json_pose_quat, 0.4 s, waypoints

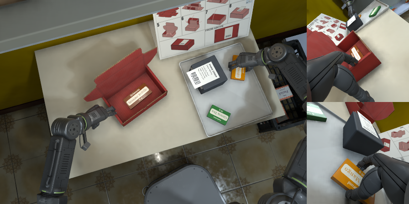R 526 -470 17, 0 1 -100, 58 81 0, 53, tips 13 7 105, 20 73 106, 6 73 105, -9 34 54, -18 33 48. L 584 140 85, 0 -1 -100, -20 98 -1, 81, tips 13 10 103, 19 -89 104, 5 -90 105, -9 -34 55, -18 -33 50. Base. Camera 376 30 1052, 18 -10 -98, -46 -89 0
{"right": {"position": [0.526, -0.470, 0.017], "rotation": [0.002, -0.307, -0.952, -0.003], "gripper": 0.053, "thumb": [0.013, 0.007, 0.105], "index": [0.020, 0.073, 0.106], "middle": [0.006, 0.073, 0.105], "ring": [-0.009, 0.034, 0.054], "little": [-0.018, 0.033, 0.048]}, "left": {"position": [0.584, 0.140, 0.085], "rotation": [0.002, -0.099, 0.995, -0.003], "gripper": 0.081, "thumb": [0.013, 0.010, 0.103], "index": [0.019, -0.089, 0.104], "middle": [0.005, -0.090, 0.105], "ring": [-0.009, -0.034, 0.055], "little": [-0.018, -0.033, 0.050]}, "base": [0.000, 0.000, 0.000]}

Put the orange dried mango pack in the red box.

{"right": {"position": [0.525, -0.470, 0.068], "rotation": [0.002, -0.307, -0.952, -0.002], "gripper": 0.038, "thumb": [0.014, 0.029, 0.101], "index": [0.019, 0.061, 0.104], "middle": [0.005, 0.061, 0.103], "ring": [-0.009, 0.034, 0.050], "little": [-0.018, 0.033, 0.045]}, "left": {"position": [0.584, 0.140, 0.083], "rotation": [0.000, -0.098, 0.995, 0.000], "thumb": [0.013, 0.010, 0.104], "index": [0.020, -0.089, 0.104], "middle": [0.005, -0.089, 0.105], "little": [-0.017, -0.033, 0.050]}}
